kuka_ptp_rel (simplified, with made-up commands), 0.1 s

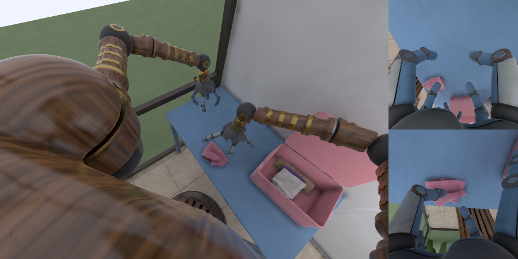R joints 16 80 -109 106 -99 73 63, 496 85 940, -11 3 -99, -87 -49 9, 54, tips 0 -36 179, 146 0 157, 0 37 179, -145 0 158. L joints 55 91 -116 90 104 -61 -129, 682 356 958, -7 -20 -98, 92 37 -14, 109, tips 0 64 179, 64 0 179, 0 -64 179, -64 0 179. Torso joints 458. Base. Head 35 58. Camera 95 43 1684, 43 30 -85, 57 -82 0

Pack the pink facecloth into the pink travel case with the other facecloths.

R: PTP_REL {A1 -1.46, A2 -1.27, A3 -0.31, A4 -2.57, A5 0.72, A6 -0.63, A7 -4.15}
R: GRIP(54.0)
L: GRIP(109.3)
